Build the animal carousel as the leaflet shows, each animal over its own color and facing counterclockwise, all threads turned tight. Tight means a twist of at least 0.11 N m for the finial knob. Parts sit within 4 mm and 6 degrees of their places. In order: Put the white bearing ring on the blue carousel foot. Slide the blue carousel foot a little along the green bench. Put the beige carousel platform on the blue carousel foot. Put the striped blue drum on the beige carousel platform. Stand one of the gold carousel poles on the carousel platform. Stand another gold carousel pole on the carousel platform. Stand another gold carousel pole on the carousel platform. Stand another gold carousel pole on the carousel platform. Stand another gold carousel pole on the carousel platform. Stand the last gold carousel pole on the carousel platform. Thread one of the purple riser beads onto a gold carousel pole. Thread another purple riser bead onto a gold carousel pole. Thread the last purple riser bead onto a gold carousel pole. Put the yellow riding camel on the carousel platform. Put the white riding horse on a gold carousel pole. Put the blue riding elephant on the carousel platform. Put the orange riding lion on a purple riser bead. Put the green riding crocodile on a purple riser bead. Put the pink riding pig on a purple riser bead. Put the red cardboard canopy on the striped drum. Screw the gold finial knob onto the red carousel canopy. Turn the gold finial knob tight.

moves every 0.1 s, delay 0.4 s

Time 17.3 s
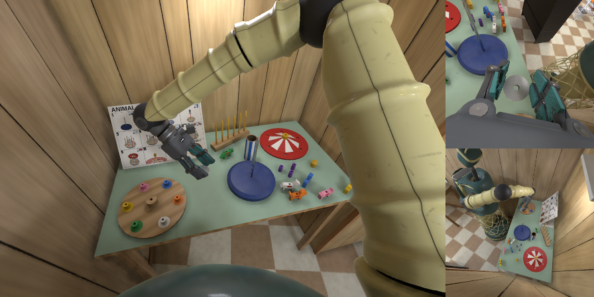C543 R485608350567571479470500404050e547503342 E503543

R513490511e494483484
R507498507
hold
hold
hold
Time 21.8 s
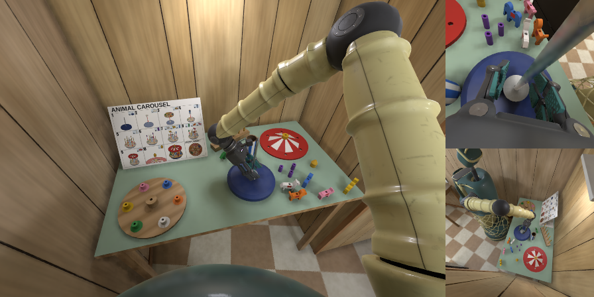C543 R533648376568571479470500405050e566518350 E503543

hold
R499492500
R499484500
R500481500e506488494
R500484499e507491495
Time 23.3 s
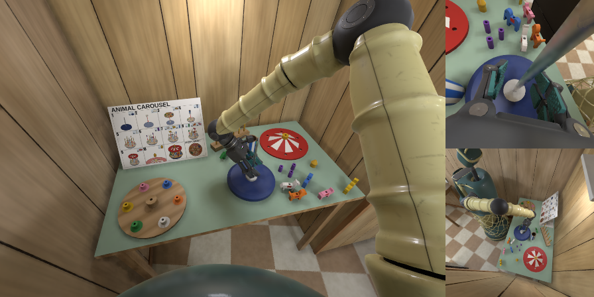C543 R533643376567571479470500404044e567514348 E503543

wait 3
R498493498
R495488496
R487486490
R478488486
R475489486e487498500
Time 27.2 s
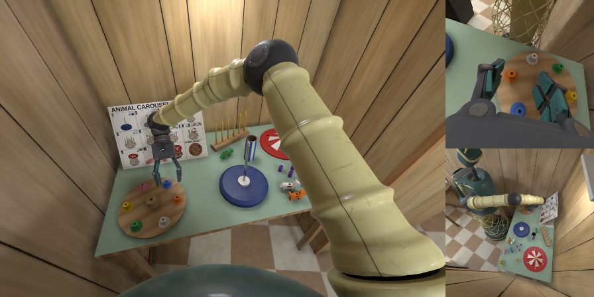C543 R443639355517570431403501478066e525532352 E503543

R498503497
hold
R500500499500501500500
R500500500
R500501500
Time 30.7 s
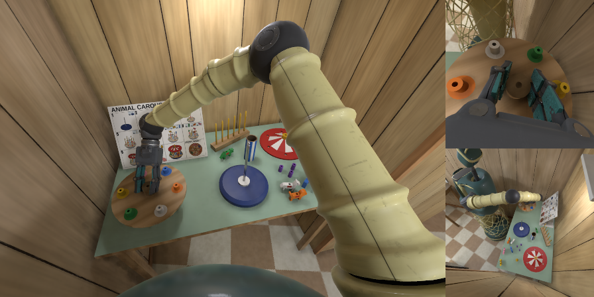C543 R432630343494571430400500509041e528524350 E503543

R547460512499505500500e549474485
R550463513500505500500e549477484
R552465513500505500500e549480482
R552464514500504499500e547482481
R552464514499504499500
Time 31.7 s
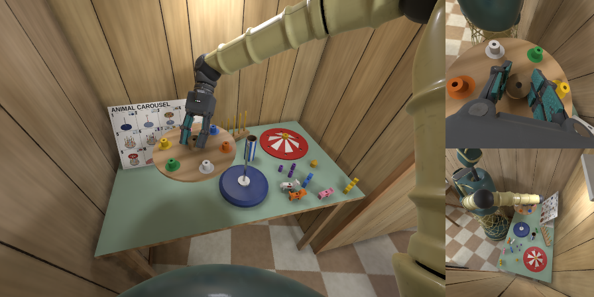C543 R479585356480571432404500528041e578494334 E503543

R553484514500506499500e537501482
R550498514499507499500
R538520511499507500500
R526535508500506500500
R513536504500504499500
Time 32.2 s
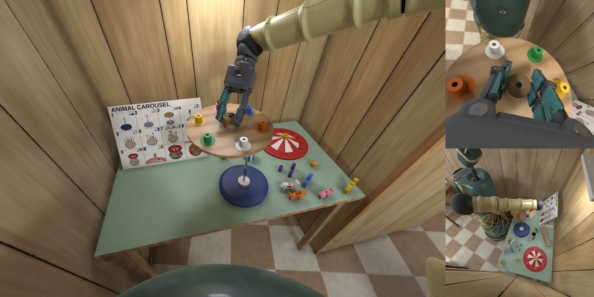C543 R507569364473571435407499538041e600489321 E503543

R505526501500503499500
R500513500
hold
hold
hold
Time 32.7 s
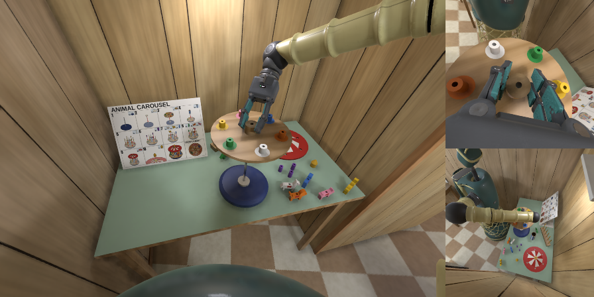C543 R522582368466570437412500547041e613494319 E503543

R500500500
R499502500e503504502
R499504500e503504502
R499504500
R498504499
R498504499
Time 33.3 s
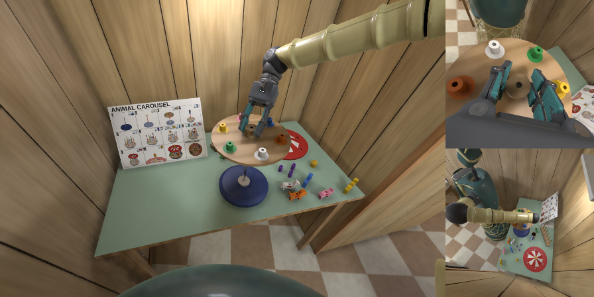C543 R522584368466571438412500548041e613495320 E503543

R499504500
R500504500
R500505500
R500505500
R500505500
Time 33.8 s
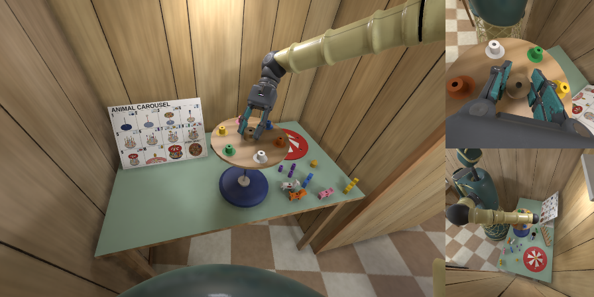C543 R521587368466571438412500548041e613496321 E503543

R500505500
R500505499
R500505499
hold
R499500500
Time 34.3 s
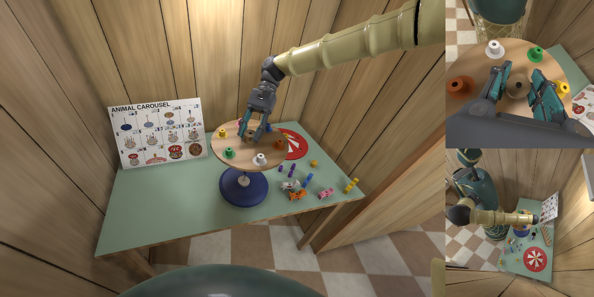C543 R521591368466571438412500548041e613497322 E503543

R499499500
hold
hold
R500503500
R500509501
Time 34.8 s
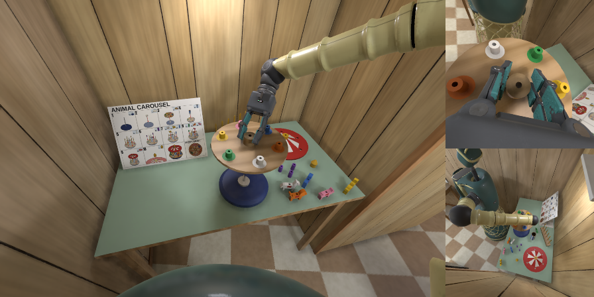C543 R521593368466571438412500548041e613498323 E503543

R500519501
R500530500e501515511
R500540500e501520515
R500544501
R500545500
R500546500
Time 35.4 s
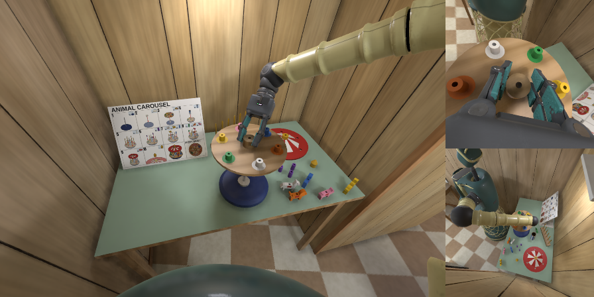C543 R521597368466571438412500548041e612500325 E503543

R500546500e497524516
R500545500e498526516
R500541500
R500536500
R500527500
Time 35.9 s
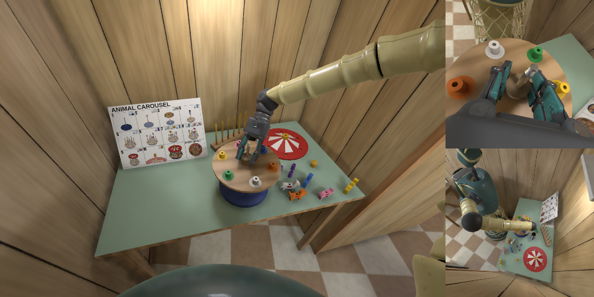C543 R521621368466570438412500548041e610511334 E503543

R501518500500501500525
R500510500
R500504500
hold
hold
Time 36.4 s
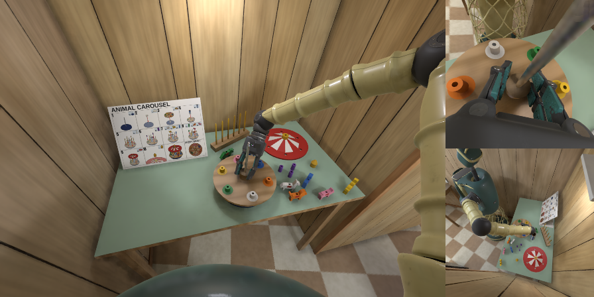C543 R521642368466570438412500548041e608523341 E503543

hold
R500490500
R499481500e504489493
R499474500501499499500e504485491
R501474502503499498508
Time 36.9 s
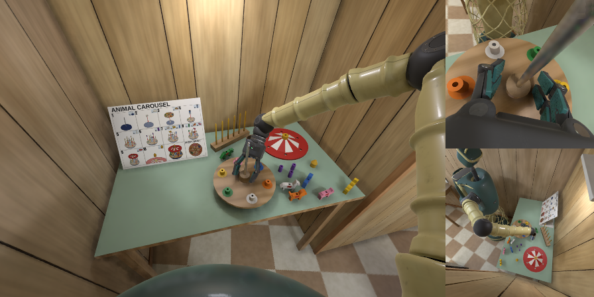C543 R521645368465570438413500549066e608525342 E503543

R504476513508498496500
R507479526513496493500
R509481540518494490500
R511482550521493489500e473469492
R514483555523493489500e474473492
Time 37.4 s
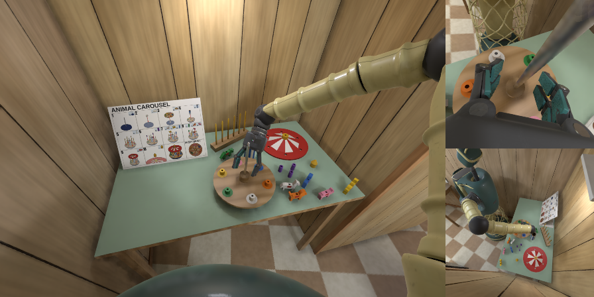C543 R522634370468573440412500548075e609518339 E503543

R515486555523494490500e475476493
R513488553524494490500e475478494
R512492549523494491500
R508498535519495493500
R505503520513496495500
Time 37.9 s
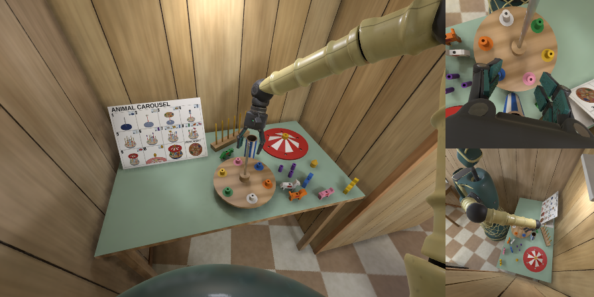C543 R528624394487594468407500538075e598503334 E503543

R502504508507498497500
hold
R500500501501500500500
hold
R500501500
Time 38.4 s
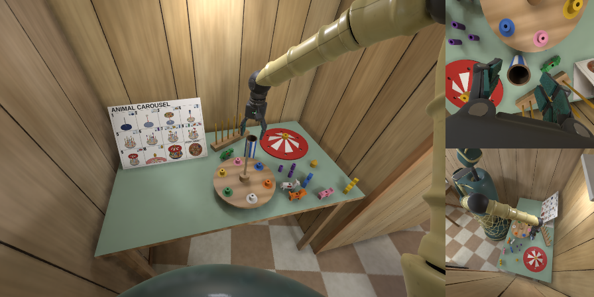C543 R532623413500600499404500529075e587495332 E503543

R500506500
R501512500
R501517500
R500520500
R499517500
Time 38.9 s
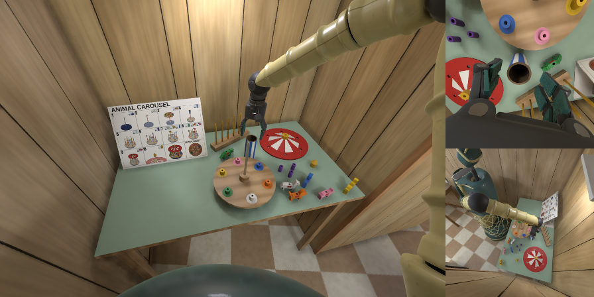C543 R532623413500600500404500529075e586494332 E503543

R500511500
R500505500e502504502
hold
hold
R499499500500500500474
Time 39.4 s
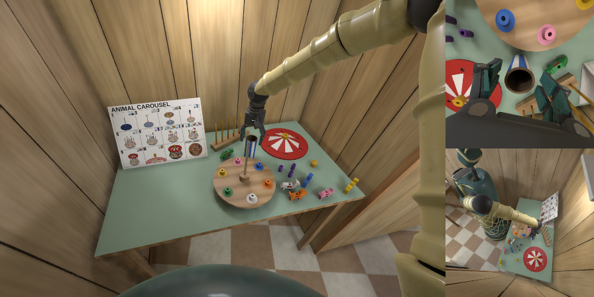C543 R532632413500600500404500529075e585498335 E503543

hold
R500500500
hold
hold
R500500499500500500496
